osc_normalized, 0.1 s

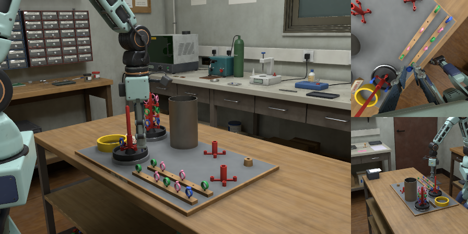R 383 138 118, 0 -1 -100, -23 -97 0, 22. Base. Camera 215 -782 429, 27 93 -26, 96 -29 -3

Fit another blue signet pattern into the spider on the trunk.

[-0.086, 0.117, 0.005, -0.011, 0.007, -0.176, 0.70, 0.000, 0.000, 0.000]
